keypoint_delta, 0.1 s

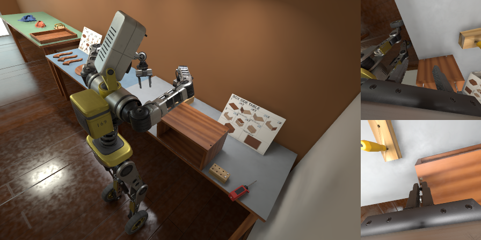R 69 769 1118, 0 100 1, 76 0 -65, 9. L -187 747 1189, 13 94 -32, 93 0 36, 60. Base. Camera 1780, 6 66 75, 100 -9 0

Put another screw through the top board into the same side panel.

R500509500503501497496501503 L500500500 B500500500
